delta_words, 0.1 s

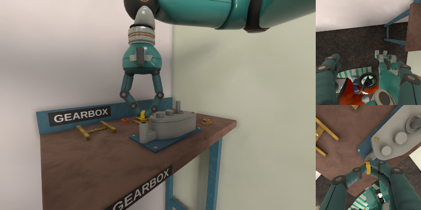R -36 63 300, 0 100 0, 100 0 3, 5, tips 0 -11 145, 12 11 146, -12 10 147. L -425 -195 -54, 0 100 0, 82 0 57, 126, tips 0 75 145, 12 -74 147, -12 -74 147. Base. Head -34 10. Camera 150, 0 17 99, 100 0 0

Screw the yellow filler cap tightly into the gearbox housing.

R down 5 close 5t500522489i500483492m500481491
